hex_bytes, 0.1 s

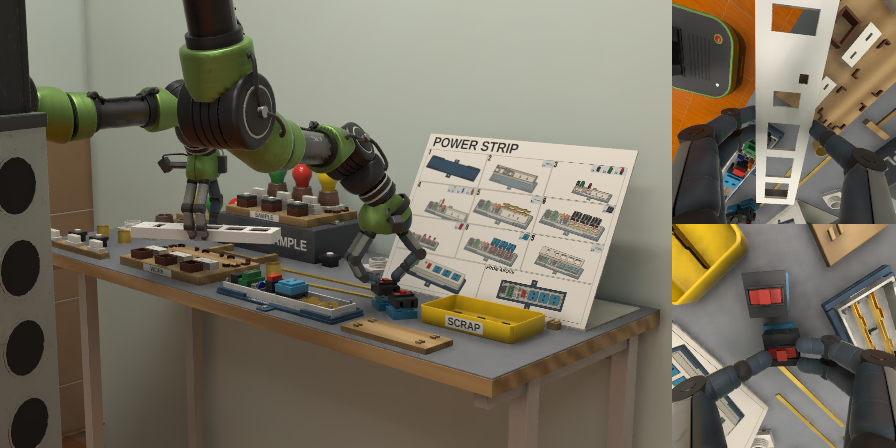R 82 401 1605, 0 100 0, -96 0 -29, 23, tips 0 -20 129, 12 20 130, -12 20 130. L -238 337 1767, 0 100 -1, 25 1 97, 51, tips 0 34 145, 12 -34 146, -12 -35 146. Base. Camera 444, 0 18 98, 100 0 0

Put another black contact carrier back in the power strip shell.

7C48F97EA816810710EEB800800800800800800800800800800800800800800800B5A800800800800800800800800800800800800
